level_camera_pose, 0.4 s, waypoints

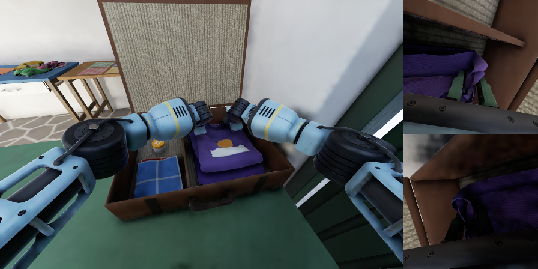R 152 424 571, 5 76 65, 22 62 -75, 26. L -26 426 541, -11 79 61, -17 -62 77, 26. Base. Head 0 41. Camera 1284, 0 66 75, 100 0 0
R538606393505576565522562425026 L493607385489579561483438577026 B500500500 E500500

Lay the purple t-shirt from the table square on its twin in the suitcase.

R538603395505575566522564426026 L492604388489578562483437576026
